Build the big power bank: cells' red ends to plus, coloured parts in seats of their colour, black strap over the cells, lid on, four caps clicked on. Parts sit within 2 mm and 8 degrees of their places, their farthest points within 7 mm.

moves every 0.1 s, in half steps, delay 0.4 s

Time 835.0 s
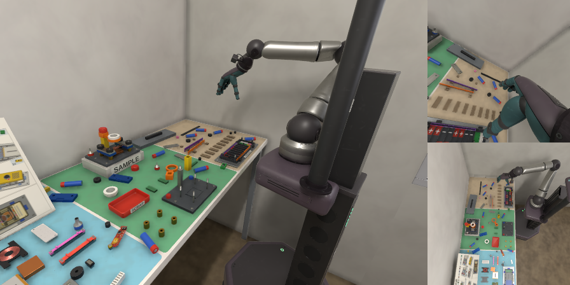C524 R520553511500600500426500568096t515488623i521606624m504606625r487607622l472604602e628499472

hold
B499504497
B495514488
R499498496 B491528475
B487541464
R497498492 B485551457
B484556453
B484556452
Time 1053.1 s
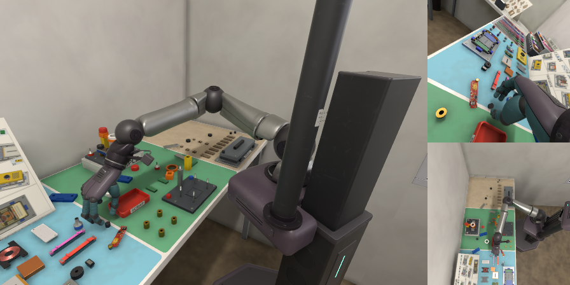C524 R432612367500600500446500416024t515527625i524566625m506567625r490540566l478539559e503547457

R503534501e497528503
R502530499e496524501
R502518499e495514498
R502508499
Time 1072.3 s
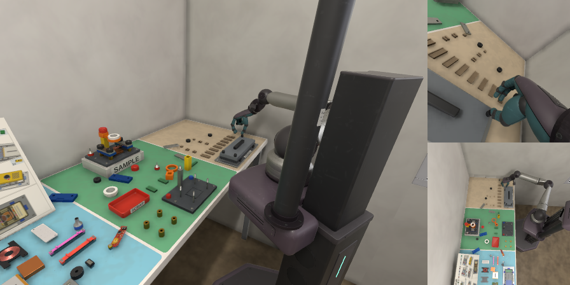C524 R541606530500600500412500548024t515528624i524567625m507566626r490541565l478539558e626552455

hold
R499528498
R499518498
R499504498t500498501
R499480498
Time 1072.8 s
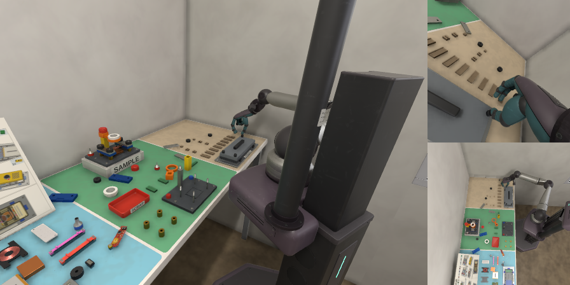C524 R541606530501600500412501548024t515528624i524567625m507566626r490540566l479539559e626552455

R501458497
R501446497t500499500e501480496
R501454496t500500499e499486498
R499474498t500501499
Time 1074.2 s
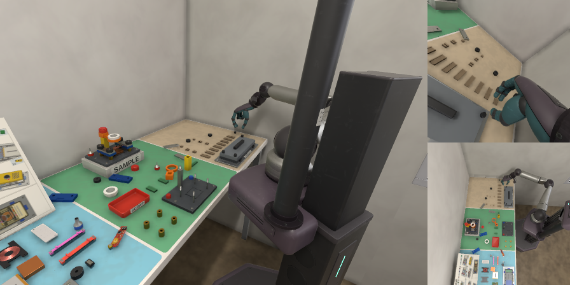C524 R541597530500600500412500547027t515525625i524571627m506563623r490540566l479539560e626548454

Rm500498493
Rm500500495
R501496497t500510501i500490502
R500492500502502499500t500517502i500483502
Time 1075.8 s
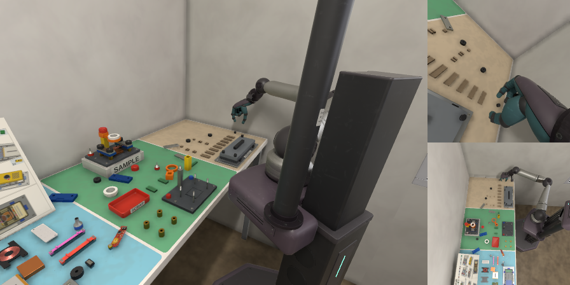C524 R541594544508599511416500554018t515523625i515569626m506544574r490540566l479539560e619543460

R495544544517510488500
R497548533515510488500
R497550520514510491500
R497546510512508491500e486504509
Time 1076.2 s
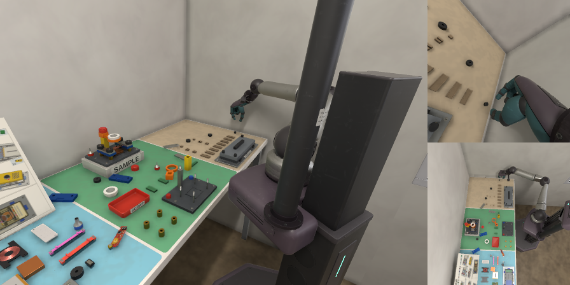C524 R540597556516597521420500560014t515527625i515567626m506544574r490540566l479539560e612542464

R498538505510506492500
R498530501508506493500
R498524501507504495500
R499514498
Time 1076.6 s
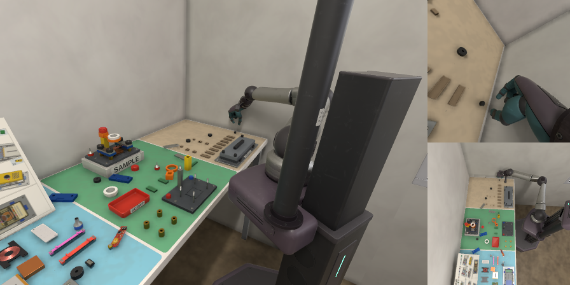C524 R540605563524593527424500565014t515527625i515567626m506544574r490540566l479539560e608542467

hold
hold
hold
R499514498
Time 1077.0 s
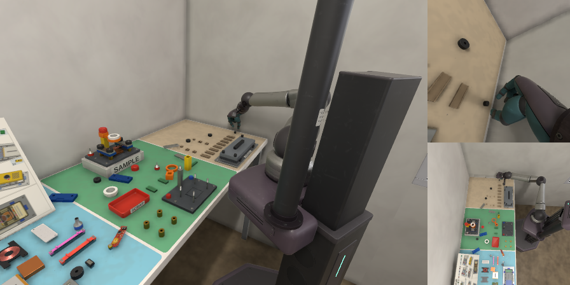C524 R540611563528591531426500568014t515527625i515567626m506544574r490540566l479539560e607542468

R500528500
R500536500499502498500
R500530500
R499518498
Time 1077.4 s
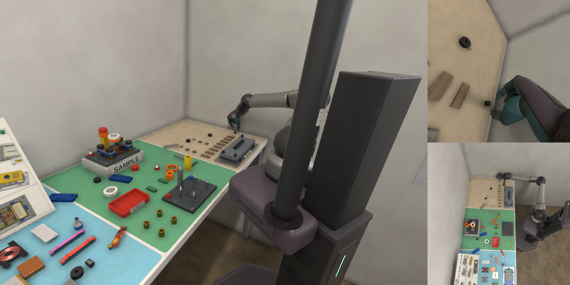C524 R540612563528591531426500568014t515527625i515567626m506544574r490540566l479539560e607542468

hold
hold
hold
Rt500506500i501493500
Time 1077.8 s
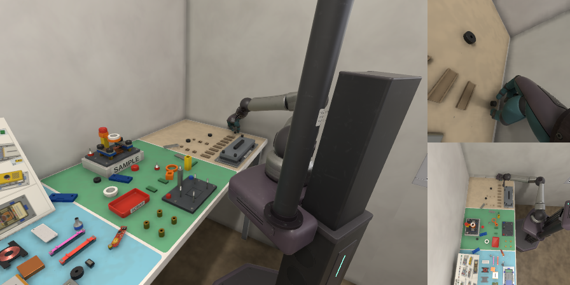C524 R540618564529591531427501568014t515527625i515567626m506544574r490540566l479539560e605544469

hold
Rt500506499i501492499
Rt500506499i501492499
Rt500505500i501493500
Rt500501499i500497499
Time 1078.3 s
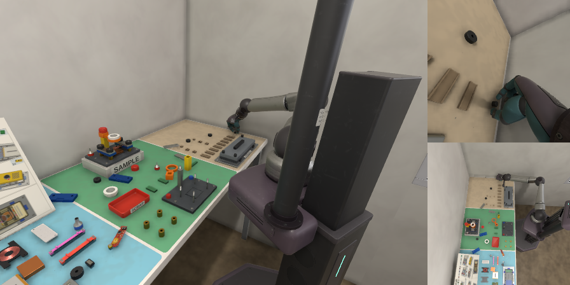C524 R540618564529591531427500568008t515531625i515563626m506544574r490540566l479539560e605544469

Rt501505498i501493497m500500499r500500499l500500499
Rt502510496i502490495m500500497r500500497l500500497
Rt501508498i501493498l501500497
Rt500505499i500497499m500500497r500500497
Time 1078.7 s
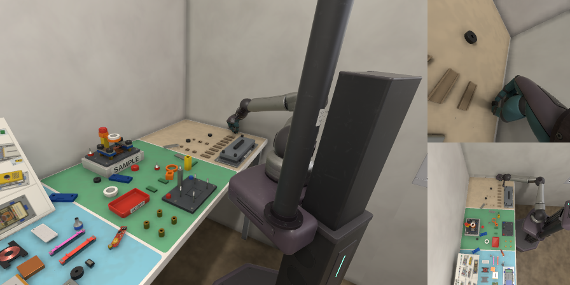C524 R540618564529591531427500568003t515533625i516559627m506544574r490540566l479539560e605544469

R499496498m500500497r500500497l500500498
R499484496500498500500m500500497l500500498e504502499
R502466493500496500500t501505499m500500497r500501498l500501498
R508444480501494502500
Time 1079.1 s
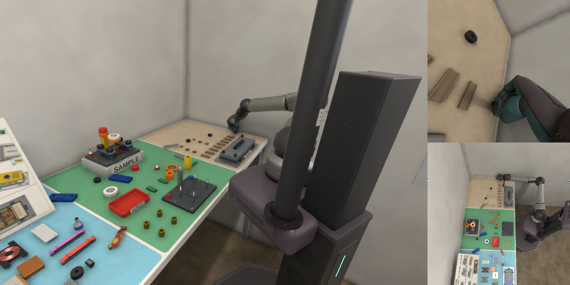C524 R540618564529591531427501568002t515534624i516558625m506544571r490540563l479539557e605545469

R516428462501490502500
R527430435500488500500e556456448
R537442410500486500500e569456432
R544464393500484500500t501505498i501495498m500500499r499501499l500500499e579466420
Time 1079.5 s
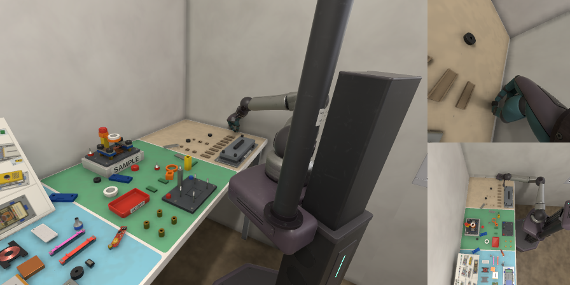C524 R540613563528591531425501567003t515534624i516559625m506544568r490540560l479540555e607543468

R548480385500484500500t501506498i501493498m500500498e577470414
R549492382500484500500t501508498i501492498m500500497r500501498l500501498e575478409
R549500382498484501500t501509497i501492497r500501498e570484406
R545504390498484501500t501510497i501491497m500501498r500501498l500501498e563492409
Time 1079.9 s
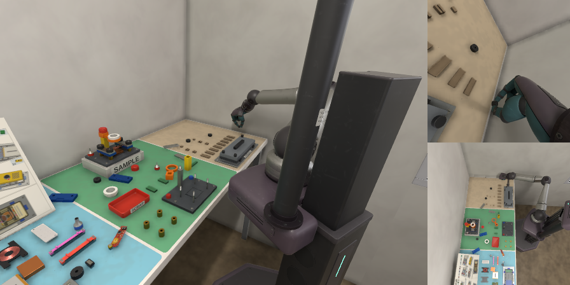C524 R546603549526591534420500560002t515534624i516559625m506544567r490541560l479541554e618535457

R540508405498486501500t501511497i502490497m500501498r500501498e552498420
R529512428500490500500t501510497e539502437
R520516450500494500500e524506460
R509512473t501506498i501493497
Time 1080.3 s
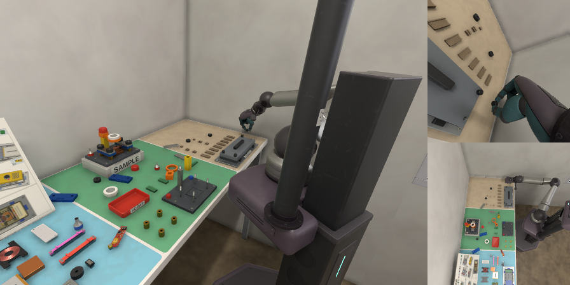C524 R555602529522590536415500552002t515534624i516558625m506544565r490542557l478542552e631532441

Rt501503499i500496499m500499501r500500501
Rm500499502r500500502l501499501
Rt501505499i500497499m500499502l501499502
Rm500500502r500499502
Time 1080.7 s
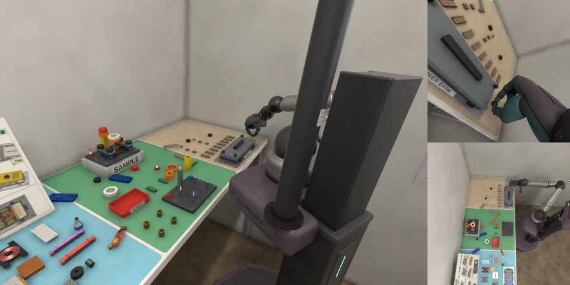C524 R559605519520590538412500548002t515534624i516558625m506545563r490543556l478542551e636532432

hold
hold
R500502500500504500500
R500506500501506502500
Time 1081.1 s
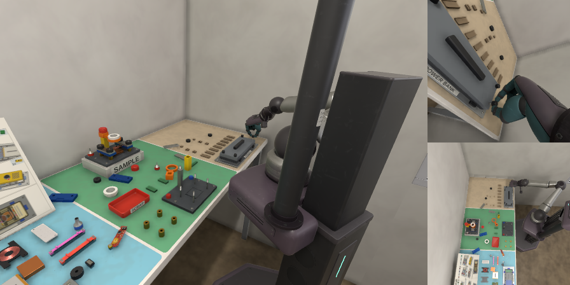C524 R559605519520591537412500548003t515534624i516559625m506544565r490542558l479541553e637532432

R498510501501506502500
R500510500
R499510498t500503499i501495499m500500501l500500501
R499510498
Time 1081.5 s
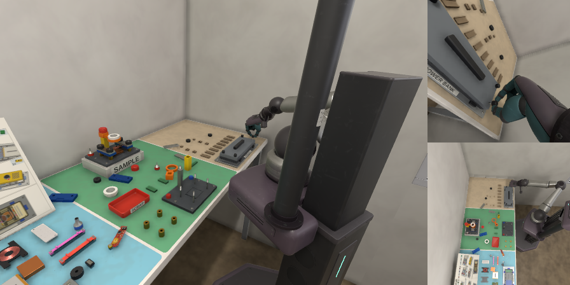C524 R559605519521591537413500549003t515534624i516559625m506544566r490542559l479541553e636532432

hold
R499504498t500505499
hold
hold
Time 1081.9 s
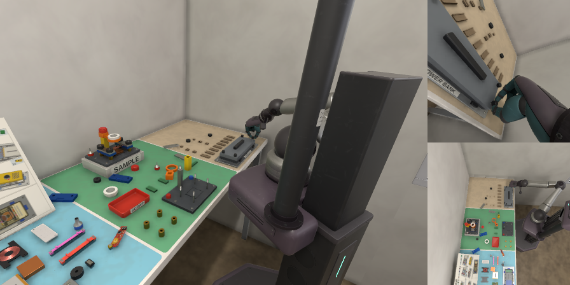C524 R559607519521591537414499551003t515534624i516559626m506544567r490542559l478541554e636533432

hold
Rt500502499i500497499
R499500498t500499500i500499500
Rt500498500i500502500
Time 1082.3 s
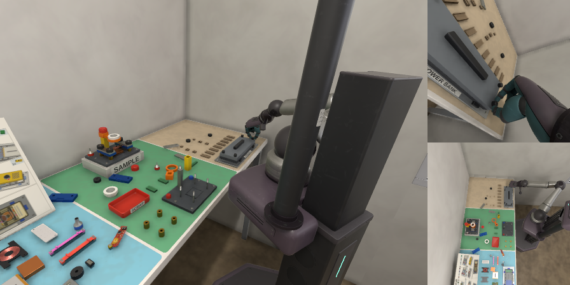C524 R559608519521591537414499551003t515534624i516559626m506544567r490542559l478541554e636533433

R499498498498500501500t500496500i500504500
R498486501492500503500t500493500i499508500m500500502r500500502l500500501
R498474505487500505500t500496500r500499504l500500502
R495476508480500509500i499504500m500501503r500499505
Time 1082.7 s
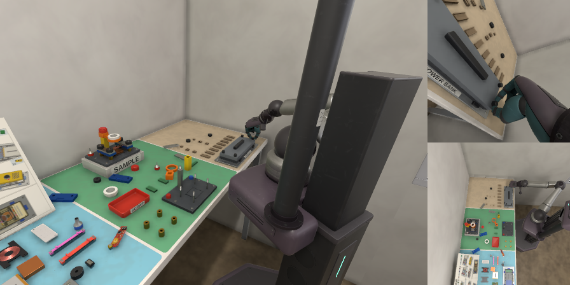C524 R559608519521591537414499551005t515532624i516559626m506544567r490542559l478541554e636533433

R489484510475500513500m500500502r500499503l500500502
R486494514472500517500m500500502r500500502
R486496514472500517500m500500502r500500502l500500502
R486498514472500517500m500500502l501498503
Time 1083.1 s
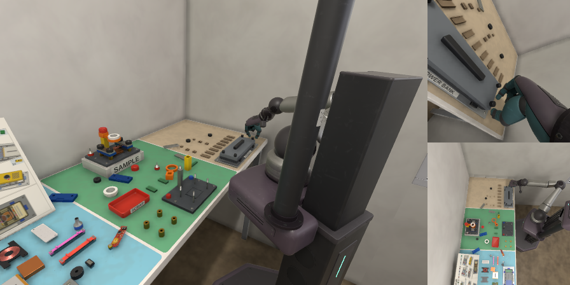C524 R559605520518594530414500551013t515527624i515567626m507545569r490541563l478541556e636532433

R488498513474500516500m500500502e495546532
R490504508481500511500i500499499l500499501e496540525
R495512504m500500502e498526513
R497516499
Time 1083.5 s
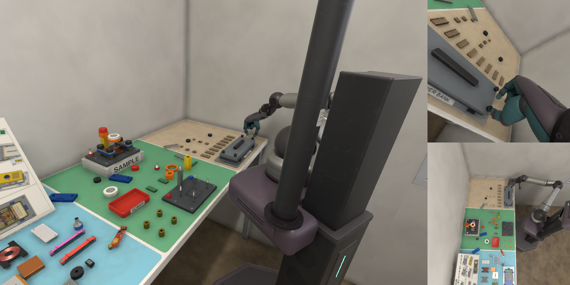C524 R556605522508599514414500551014t515527624i515567626m507544572r490540566l478540558e635539439

R499522498m500499501l501500500
R499528498
R499532498t501500501
Rt502500501
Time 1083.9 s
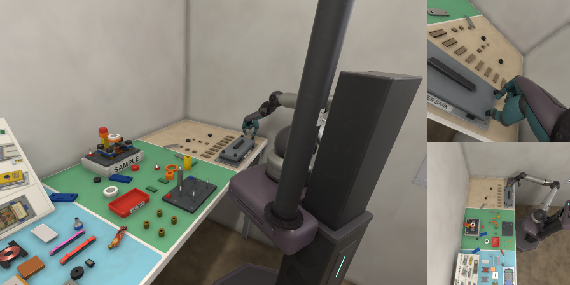C524 R555605523503600505414500551013t514527624i515566625m507544574r490540566l478539559e635544442

R502532499
hold
Rt503501501
hold
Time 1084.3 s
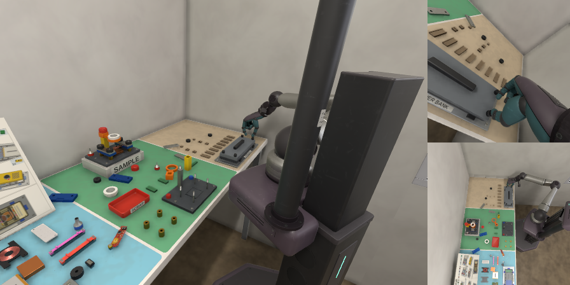C524 R554606523504600505414501551013t513527624i515566625m507543574r490540566l479539559e634544442

R502528499t504492501i500508500
R502516499t504478501i500519501
R502498499t504474500
R503468497t504472500i500513500
R499436498t501483499i499514500e502480489
R497408499t498501500e500468487
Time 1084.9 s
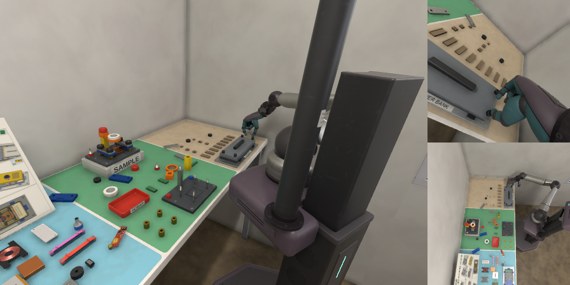C524 R554606523505600505414501551016t514526624i515571625m507543574r490540566l479539559e634543443

R499400496t498507501i500501500e496464489
R501400497t498507501i500498500e492458490
R499408498t499504500e491462493
R499426498e492472496
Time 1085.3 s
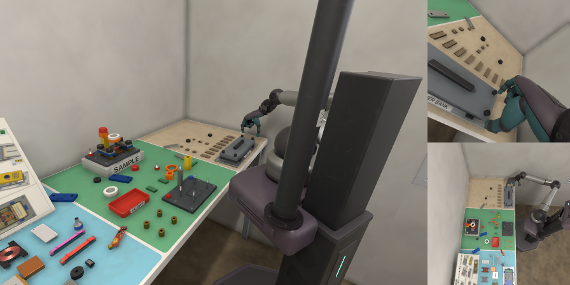C524 R555599523504600505414501551050t517500624i515587625m507543574r490540566l479539559e634540441

R499446498
R499470498
hold
R499496498
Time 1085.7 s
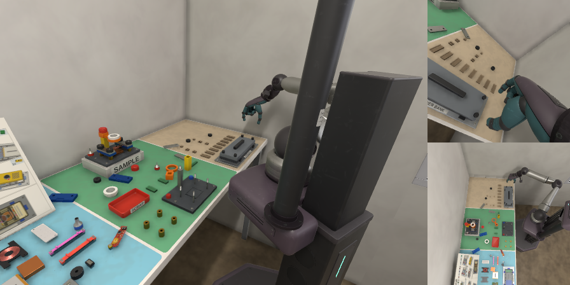C524 R555582523504600506414500551042t515508625i515586625m507543574r490540566l479539559e633534439

hold
hold
hold
hold
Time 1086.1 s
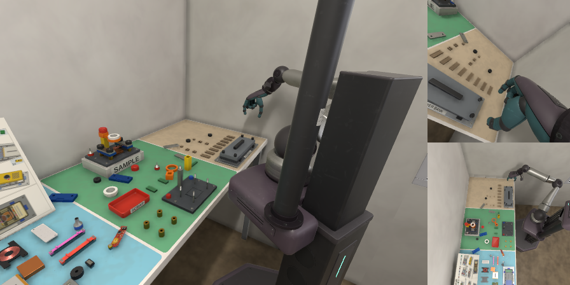C524 R555577523504600505414500551042t515508624i515586625m507543574r490540566l479539559e632532439

hold
hold
hold
hold
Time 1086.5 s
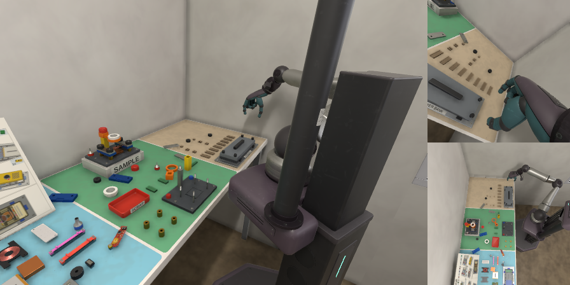C524 R555577523504600505414500551042t515508624i515586625m507543574r490540566l479539559e632532439

hold
hold
hold
hold
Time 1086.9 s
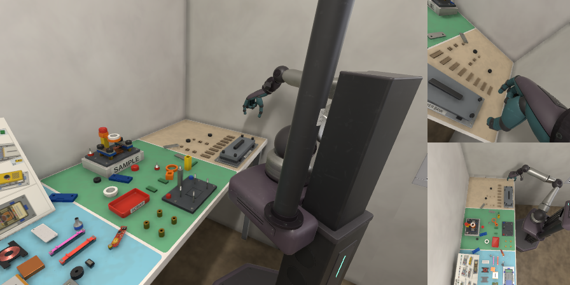C524 R555577523504600505414500551042t515508624i515586625m507543574r490540566l479539559e632532439

done
